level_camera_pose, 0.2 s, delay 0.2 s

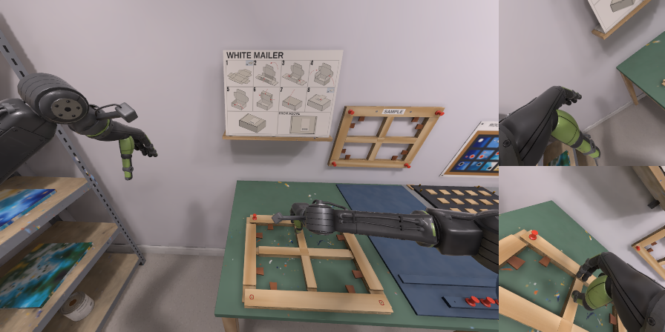R 172 517 397, 4 100 9, 4 -9 99, 26, tips 15 27 124, 23 68 125, 6 68 125, -10 40 66, -22 39 60. L -308 252 404, 0 100 1, -5 1 -100, 96, tips 15 12 123, 21 -106 124, 4 -106 125, -13 -107 122, -28 -104 102. Base. Camera 589, 0 54 84, 100 0 0
R543629349504600509504491599026t500500500i500500500m500500500r500500500l500500500 L423563351500600501495501400096t500500500i500500500m500500500r500500500l500500500 B500500500

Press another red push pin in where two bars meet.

R567629338504600507504493600026l500501500
